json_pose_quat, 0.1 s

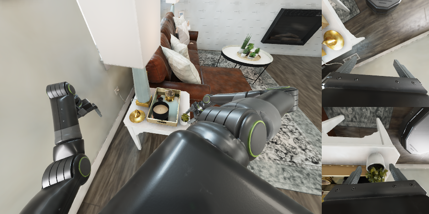R 256 -545 700, 35 31 -88, -65 76 0, 82. L 597 -47 872, 0 0 -100, 0 100 0, 110. Camera 105 -63 1354, 43 -49 -76, -75 -66 0
{"right": {"position": [0.256, -0.545, 0.700], "rotation": [0.226, -0.335, 0.911, 0.085], "gripper": 0.082}, "left": {"position": [0.597, -0.047, 0.872], "rotation": [0.001, 0.000, -1.000, -0.001], "gripper": 0.110}}

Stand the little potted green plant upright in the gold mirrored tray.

{"right": {"position": [0.265, -0.537, 0.678], "rotation": [0.223, -0.336, 0.911, 0.080], "gripper": 0.078}, "left": {"rotation": [0.001, 0.000, -1.000, 0.000]}}
